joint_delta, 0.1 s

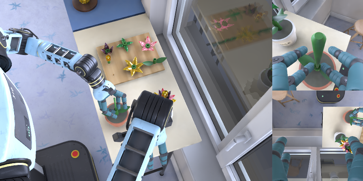R joints 138 45 -114 98 -56 97 139, 439 -202 456, 0 0 -100, 0 100 0, 112, tips 19 -66 131, 19 66 131, -19 66 131, -19 -66 131. L joints 7 38 -36 121 -131 58 -110, 410 39 127, 31 -63 -71, -90 -44 0, 38, tips 19 27 131, 19 -27 131, -19 -13 130, -19 13 130. Torso joints 784. Base. Camera 329 -411 1263, 14 40 -90, 95 -32 0

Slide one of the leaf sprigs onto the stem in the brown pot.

L501500501502500502502501t500500500i500500500m500500500r500500500 B500500500
